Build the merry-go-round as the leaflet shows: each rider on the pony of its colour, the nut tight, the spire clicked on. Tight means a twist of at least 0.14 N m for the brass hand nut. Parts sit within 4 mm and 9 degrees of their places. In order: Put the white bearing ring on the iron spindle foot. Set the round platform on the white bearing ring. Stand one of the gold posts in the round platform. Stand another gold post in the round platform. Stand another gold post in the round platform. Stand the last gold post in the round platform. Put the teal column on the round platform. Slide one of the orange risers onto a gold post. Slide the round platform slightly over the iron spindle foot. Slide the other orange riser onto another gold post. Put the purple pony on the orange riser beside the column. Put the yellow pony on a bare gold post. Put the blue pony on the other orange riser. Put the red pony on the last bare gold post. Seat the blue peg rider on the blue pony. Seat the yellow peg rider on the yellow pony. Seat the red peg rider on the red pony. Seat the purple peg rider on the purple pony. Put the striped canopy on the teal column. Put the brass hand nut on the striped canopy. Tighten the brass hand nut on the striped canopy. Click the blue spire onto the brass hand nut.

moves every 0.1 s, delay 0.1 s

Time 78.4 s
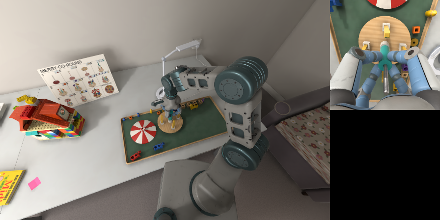C555 R509663357502600502539497592022t500480657i521500657m500521657r479500657e548558312 E508555

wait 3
Rt500503498i494500497m500494497r506500497
Rt500499500i501500500m500500501r501500500
Rt500498500i502500500m500502500r498500500
Rt500496500i504500500m500504500r496500500
Rt500491500i508500500m500508499r491500500
Rm500508500
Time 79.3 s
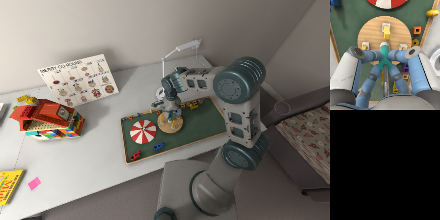C555 R509664357502600502539497592027t500477657i523500658m500523657r477500658e548558312 E508555

Rt500495500m500505500r495500500
Ri502500500
R500492500
R500478500
R500462500
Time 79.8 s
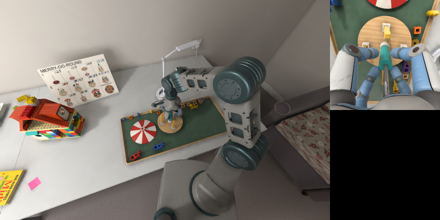C555 R509663357502600502539497592041t500470657i530500658m500530657r470500658e549557311 E508555

R500448500
R495442501
R487442503
R472463506499501500500
R455496509499502500500
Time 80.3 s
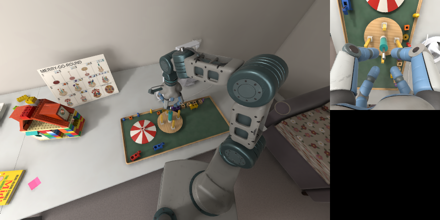C555 R505633358501600503539497592041t500470657i530500658m500530657r470500658e551552306 E508555

R446522512499502500500
R445534512e455522527
R447537511500501501500
R448538510500502501500
R447538511500502501500
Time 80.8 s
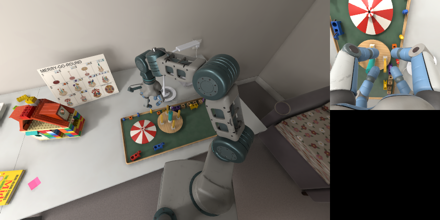C555 R480644363501600501542499591041t500470657i530500658m500530657r470500658e532560318 E508555

R446538511
R447537511500501501500
R447538511500502501500
R451541510
R458546508501501502500
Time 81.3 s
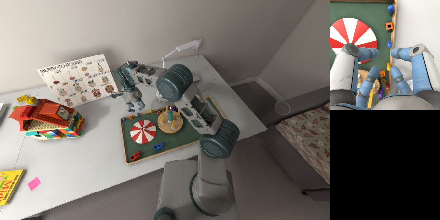C555 R449667369501600499545500589041t500470657i530500658m500530657r470500658e501581330 E508555

R470545506501501502500e472536509
R484538504e484529506
R495525502
R499511500
R500503500
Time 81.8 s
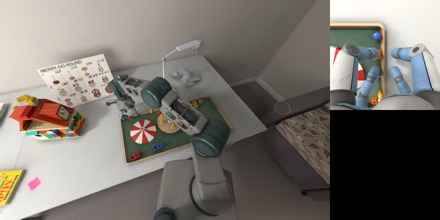C555 R438685372500600499546500589041t500470657i530500658m500530657r470500658e492593333 E508555

hold
hold
R499506500t500499500i501500500m500501500r499500500
R499512500
R499514500
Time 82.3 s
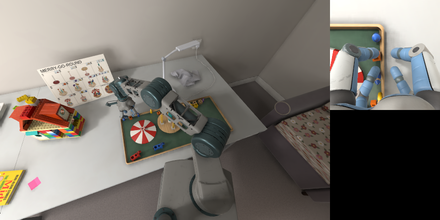C555 R438687372500600500546500589041t500470657i530500658m500530657r470500658e492594333 E508555

R500512500
hold
R500502500501500500500
hold
hold
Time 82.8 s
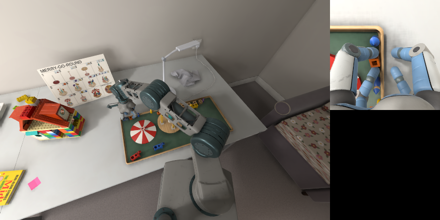C555 R438692372500600500546500589043t500469657i531500658m500531657r469500658e491596333 E508555

Rt500506500i495500500m500495500r505500500
Rt500510500m500490500
Rt500505500i495500500m500496500r505500500
Rt500505500i494500500m500495500r505500500
Rt500501499i498500499m500499499r502500499
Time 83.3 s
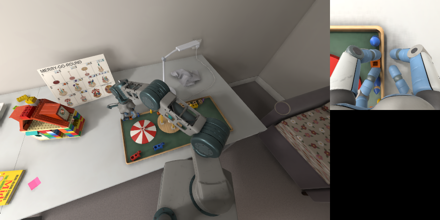C555 R438691372500600500546500589030t500476658i526500658m500525657r472500658e491596333 E508555

Rt500505498i495500498m500494498r507500497
Rt500507497i492500496m500490496r512500495
Rt500508496i490500495m500489495r514500494
R500498500t500507497
R501487501i496500498m500496498r512500495
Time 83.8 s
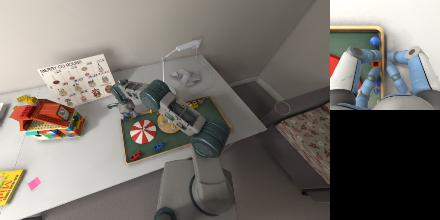C555 R438692371500600500546500589018t500478657i516500654m500515653r474500657e491596333 E508555

R504475501m500499500
R515464501500501500500
R527459501500502500500
R541464503500503500500
R550472503500503500500
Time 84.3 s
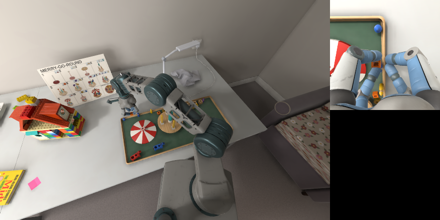C555 R444677372499600501547499588016t500478656i514500652m500513653r474500657e498585332 E508555

R553476504499503500500e544476496
R554476503499503499500e543479494
R554477503499504499500
R553477503499504500500
R554477504499503500500
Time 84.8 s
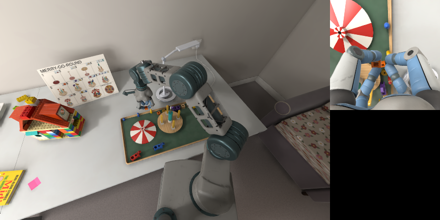C555 R472663374499600501552499585016t500478656i514500652m500513653r474500657e522571328 E508555

R554478504500503499500
R552481503500503499500
R548486503499503499500
R532501503
R515514502
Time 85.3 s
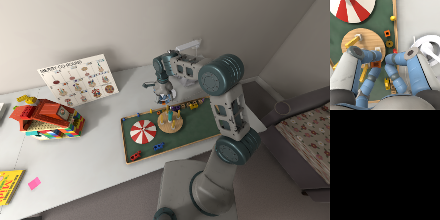C555 R502653376499600501558499582016t500478656i514500652m500513653r474500657e543561322 E508555

R504513500500501499500
R501505500500501500500
hold
R500500500
R499500500500499500500
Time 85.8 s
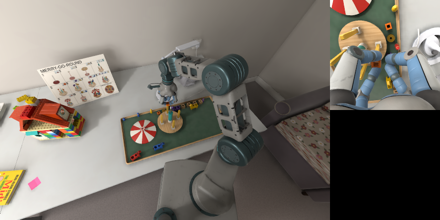C555 R504657376499600501558500581016t500478656i514500652m500513653r474500657e544562323 E508555

R499501499500496499500
R498502499499492499500
R497503498499490500500
R498503498499490500500
R499504499500493500500
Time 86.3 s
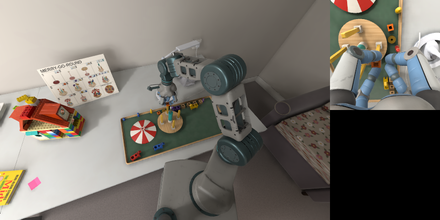C555 R503658375500600500548500588016t500478656i514500652m500513653r474500657e543563323 E508555

R499505500500497500500
R500505500
R500505500
hold
hold
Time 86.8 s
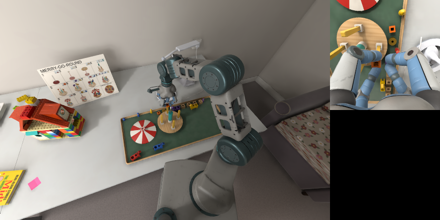C555 R503660375500600499544500590016t500478656i514500652m500513653r474500657e542563324 E508555

hold
R500511500500499500500
R500522500
R500528500e496513507
R501528499
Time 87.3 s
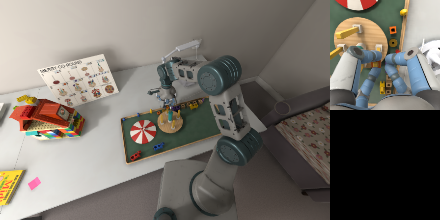C555 R503665375500600499543501590016t500478656i514500652m500513653r474500657e541565326 E508555

R501527499
R500524500
R500518500
R501511500
hold
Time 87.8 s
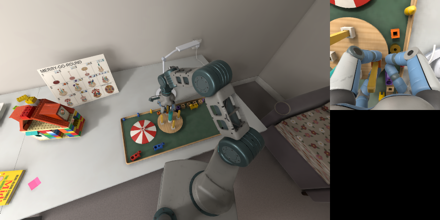C555 R503679375500600499543501590016t500478656i514500652m500513653r474500657e538571329 E508555

R500501500
hold
hold
Rt500503499r506500497
Rt500501500r499500500
Rt500498500i502500500m500502500r498500500
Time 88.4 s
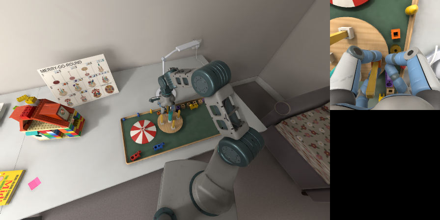C555 R503680375500600499543500590016t500478656i514500652m500513653r474500657e538572330 E508555

Rt500496500i505500500m500505500r496500500
Rt500496500r497500500
Rt500497500
Rt500498500i504500501m500505501
Rt500498500i507500503m500508503r501500500
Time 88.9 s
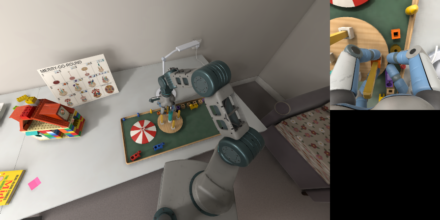C555 R503680375500600499543500590025t500473657i519500652m500517653r470500657e538572330 E508555

R500493500i508500504m500509504
R500481500t500498501i508500504m500508504
R500470500m500506502
R500463500
R500463500i502500501
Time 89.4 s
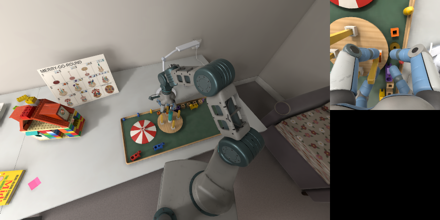C555 R503673375500600500543500590037t500471658i527500657m500527657r471500657e540568327 E508555

R500469500
R500480500
R500491500
hold
hold
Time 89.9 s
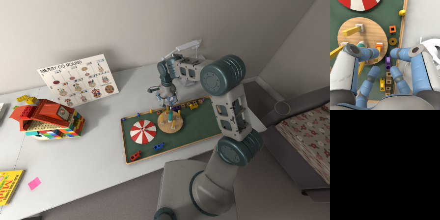C555 R503659375500600500543500590040t500470658i529500658m500529657r471500657e542563323 E508555

R494494500499494498500t500506500i495500500m500496501r505500500
R487488499498486497500
R478491497496477496500t500506500i495500500m500496500
R473498496494470494500t500506500i495500500m500494500r505500500
R471511497493469494500t500506500i495500500m500494500r505500500
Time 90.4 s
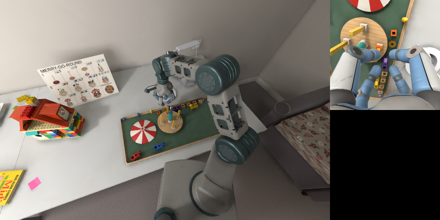C555 R496655374506600496519503598030t500477658i524500658m500526658r475500657e534565326 E508555

R473525496493472495500t500506500i495500500e466524514
R483541497495481497500t500506500i495500500m500494500r505500500
R491551498498490499500t500506500i495500500m500494500r505500500
R497545500499496500500t500506500i495500500m500494500r505500500
R499533500t500506500i494500500m500494500r505500500
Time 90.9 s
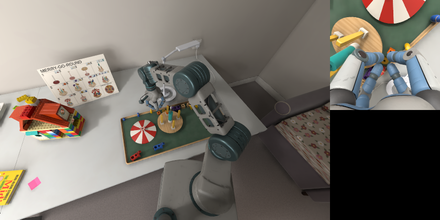C555 R487672373515598490483512598014t500485658i518500658m500518658r481500657e522576332 E508555

R500523500t500506500i494500500m500494500r505500500
R500518500t500506500i494500500m500494500r505500500
R501515500i494500499m500494499r505500500
R501514500t500504499i493500499m500494500r506500500
R500508500i493500498m500494499r507500499
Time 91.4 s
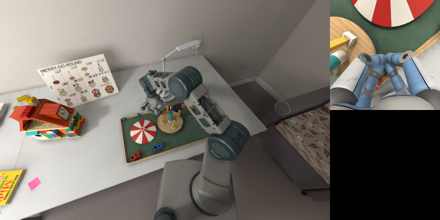C555 R487686373515598490482513598001t500491659i513500659m500511659r487500659e518582336 E508555

Rt500504498i495500498m500496498r504500498
Rt500506497i492500496m500493496r507500496
R501500500
Rt500506496i491500495m500492496r508500496
hold
hold
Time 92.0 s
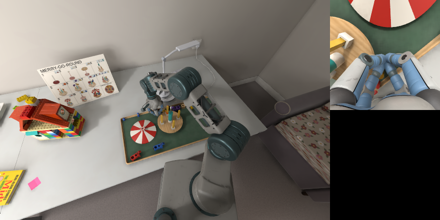C555 R487687373514598490482513598000t500491659i512500659m500510659r488500659e518583336 E508555

Ri492500496
R502500498
R504500497t500505497r507500496
R505499497
R505500497m500493496
R505500496i493500496
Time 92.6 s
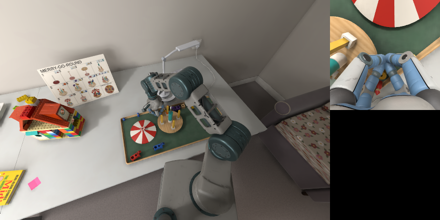C555 R488687372514599490482512598000t500491658i512500659m500510659r488500658e519582335 E508555

R506500495r506500497
R508500495t500505497
R509501494t500509495i487500493m500488493r511500494
R509501494t500513493i480500489m500481489r518500490
R509501494t500514492i478500487m500479487r520500488
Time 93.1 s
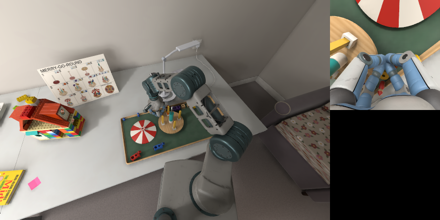C555 R490687370514599491481512598000t500491658i512500658m500509658r489500657e521580334 E508555

R509500494t500514492r519500489
R509500494t500514492m500480488r519500489
R509501494
R509501494t500515492i478500488r520500489
R509500493
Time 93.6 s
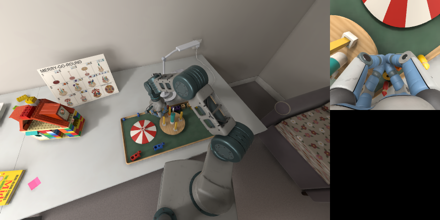C555 R493687369514599491481512598000t500492658i511500658m500509658r489500657e523579333 E508555

R509500494
R509501494i478500487
R509501494
R508501494
hold
